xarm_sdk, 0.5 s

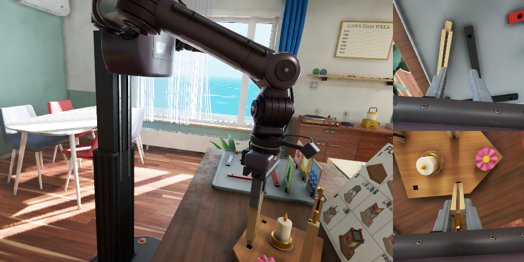R 567 -329 153, -1 0 -100, -22 -97 0, 20. L 534 327 93, -5 0 -100, -18 -98 0, 36. Base. Camera 579 -810 422, -32 91 -25, 93 35 7
right.set_servo_cartesian([567.1, -328.6, 153.1, 179.8, 0.5, -12.9])
right.set_gripper_position(151)
left.set_servo_cartesian([534.0, 326.8, 93.0, 179.7, 2.6, -10.6])
left.set_gripper_position(280)
base.move(0.0, 0.0, 0.0)

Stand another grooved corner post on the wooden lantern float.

right.set_servo_cartesian([567.2, -328.4, 152.9, 179.9, 0.5, -12.9])
right.set_gripper_position(66)
left.set_servo_cartesian([544.3, 359.0, 72.2, 180.0, -0.1, -16.5])
base.move(0.1, 0.0, 0.0)
